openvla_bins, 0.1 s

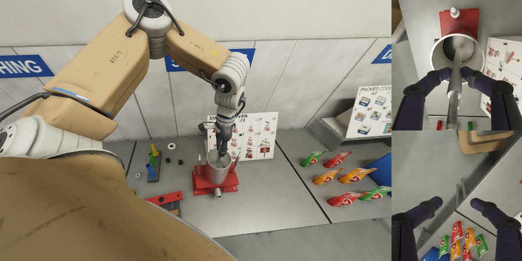R 409 278 186, 0 70 71, -64 -54 54, 40, tips 0 -29 146, 0 28 146. L 96 79 523, 0 74 67, -10 -66 74, 9, tips 0 12 145, 0 -13 146. Base. Head 40 45. Camera 730, 0 -70 -71

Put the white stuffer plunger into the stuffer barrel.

128 128 128 128 128 128 81 128 128 128 128 128 128 128 129 128 128 128 128 0 128 128 128 128 128 128 128 128 128 128 128
